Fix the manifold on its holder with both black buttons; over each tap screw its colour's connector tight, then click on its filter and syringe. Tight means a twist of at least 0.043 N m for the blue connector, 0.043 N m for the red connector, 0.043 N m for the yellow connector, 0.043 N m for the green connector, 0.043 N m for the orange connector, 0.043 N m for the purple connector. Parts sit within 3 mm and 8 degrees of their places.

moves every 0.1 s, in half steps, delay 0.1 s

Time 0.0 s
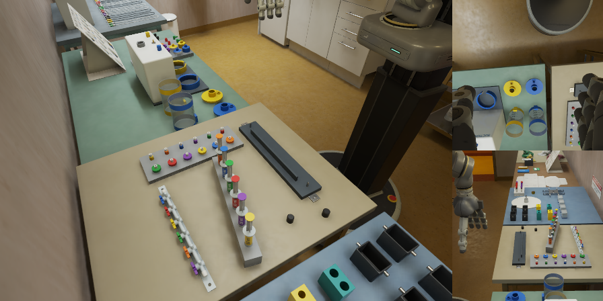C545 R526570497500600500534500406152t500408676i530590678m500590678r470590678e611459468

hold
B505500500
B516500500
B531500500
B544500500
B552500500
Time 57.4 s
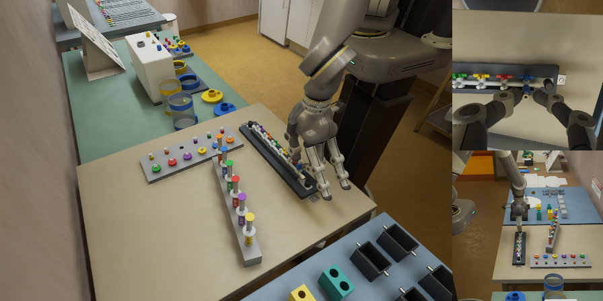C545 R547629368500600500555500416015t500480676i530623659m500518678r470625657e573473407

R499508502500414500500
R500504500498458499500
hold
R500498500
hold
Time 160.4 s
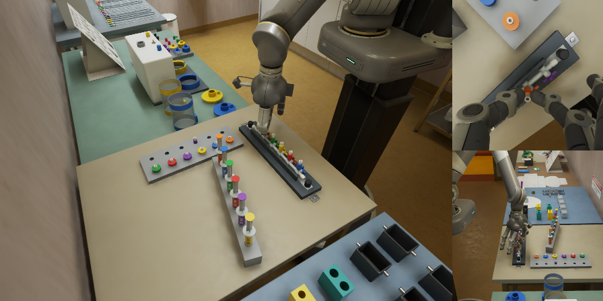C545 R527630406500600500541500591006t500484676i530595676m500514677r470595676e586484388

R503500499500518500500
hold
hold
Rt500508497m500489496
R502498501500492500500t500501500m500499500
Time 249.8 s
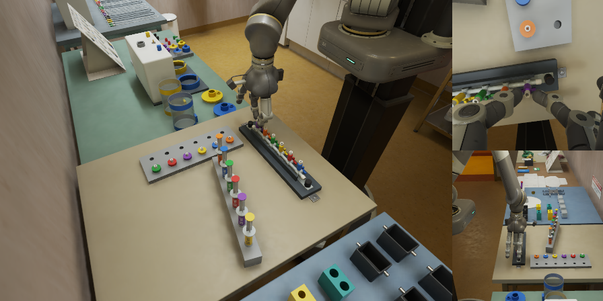C545 R522628415499600500453500588014t500480676i530611667m500518678r470611668e568471414

R500500500500400500500i500511492r500511491
R500500500500400500500r500508493
R500500500500400500500i500503498
R500500500501400498500
R500500500501400498500
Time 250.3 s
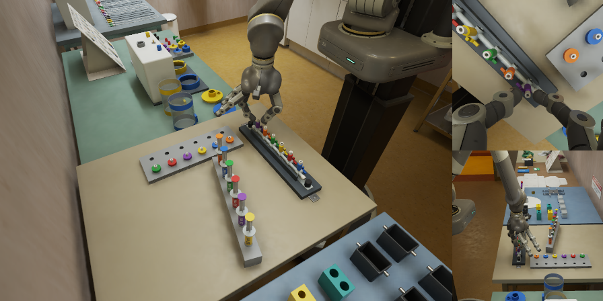C545 R522628415499600500400499510015t500480676i530624657m500518678r470624657e563469423

R501500498500402500500
R501500498498402499500
R500508500498400499500i500501499
R500516500500408500500
R500514500500444500500
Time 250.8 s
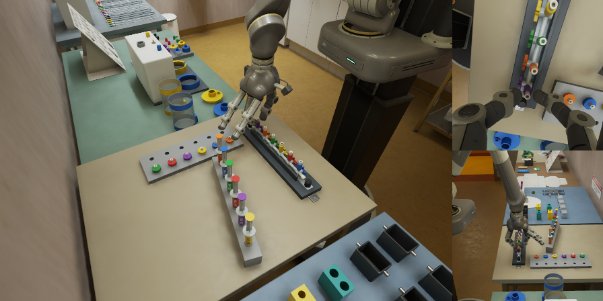C545 R522629414500600499436499423015t500480676i530624658m500518678r470624657e557469431

R500504500500482500500
hold
hold
R500500500500504500500t500504500m500496500
Rt500505500m500495500
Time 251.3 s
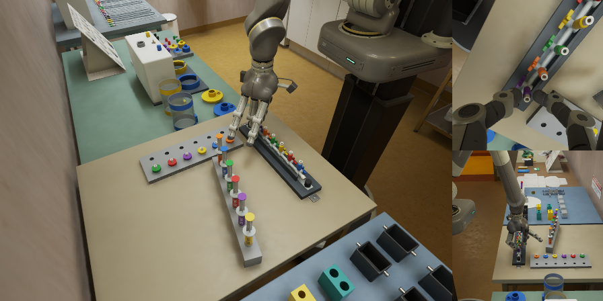C545 R522630414500600500450500414015t500480676i530623658m500518678r470624657e556470431

R500500500500504500500t500505500m500495500
R500500500500508500500t500499500m500495500
R500500500500524500500t500506498i500499500m500490496r500498502
R500500500500546500500t500513494i500496503m500480490r500494505
R500500500500572500500t500520491i500493506m500473485r500493506
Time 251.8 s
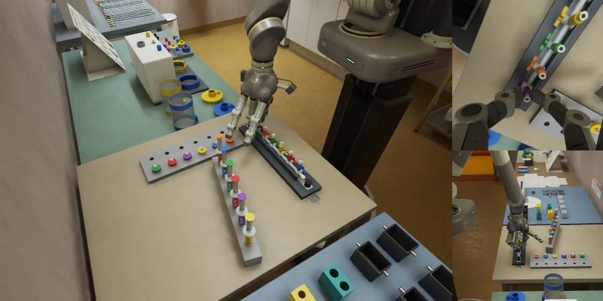C545 R522630414500600500437500422008t500482676i530621660m500513678r470624658e557470430

R500500500500592500500i500493505m500474486r500492506
R500500500500600500500t500519491i500495504r500492506
R499500502500602500500i500495503m500474487r500492506
R501500503500602500500i500494504r500492505e520504463
R502500501500600500500r500492505
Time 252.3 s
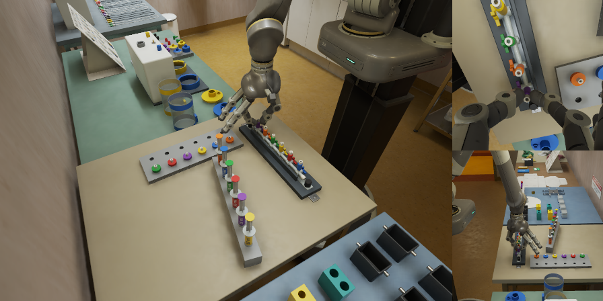C545 R522631415500600500400500503005t500484675i530610669m500513677r470612667e561471421

R502500501500600500500i500494504r500492505
R502500501500602500500t500518492m500473486r500492505
R502500501502602501500r500492504
R502500501502600501500i500499500r500493503
R503500499500600500500
